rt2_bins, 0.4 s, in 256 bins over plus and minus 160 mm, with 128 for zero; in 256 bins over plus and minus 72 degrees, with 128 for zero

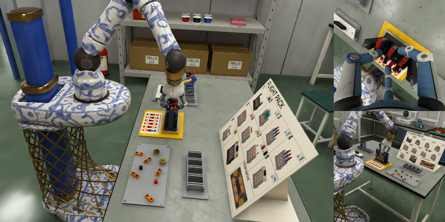R 431 -58 107, -1 41 -91, -2 -91 -41, 44, tips 0 -26 144, 29 13 146, -29 13 146. Base. Camera 439 -1007 658, -3 85 -53, 100 6 4

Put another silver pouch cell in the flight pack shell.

0 128 128 126 128 128 128 138 128 114 130 143 137 131 112 137 131 128 128 128
